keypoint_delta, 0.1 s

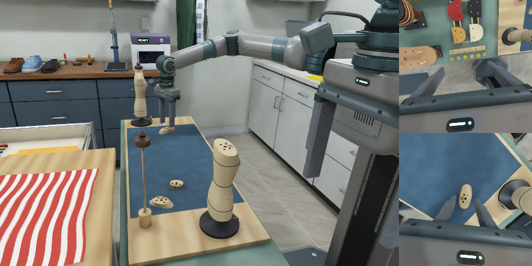R -132 455 1150, 0 100 0, -71 0 71, 56. L 197 211 291, 0 100 0, -27 0 96, 128. Base. Camera 509, 1 40 92, 100 -3 0

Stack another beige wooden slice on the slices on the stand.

R500504500 B500500500
